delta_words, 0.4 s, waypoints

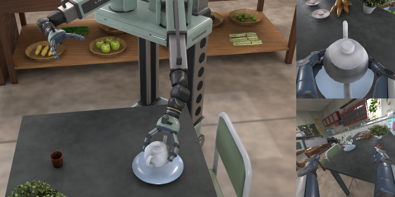R -369 872 1652, 61 7 -79, -77 29 -57, 126, tips 0 -75 146, 12 74 147, -12 74 147. L 25 1068 1158, -36 65 -67, -88 1 48, 91, tips 0 55 146, 12 -53 147, -12 -53 147. Camera 1149, -1 58 82, 100 1 0

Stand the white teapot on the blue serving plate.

R right 0 L down 7 tipaway 0 close 14t500472499i500525499m500524499
